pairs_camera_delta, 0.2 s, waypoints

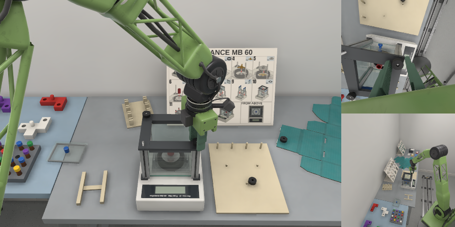R 73 86 854, 1 77 64, 42 58 -70, 33. Base. Camera 814, -1 -77 -64

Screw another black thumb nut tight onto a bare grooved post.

position x=+0 y=+0 z=+0 rotation rx=+0.0 ry=-1.1 rz=-1.0
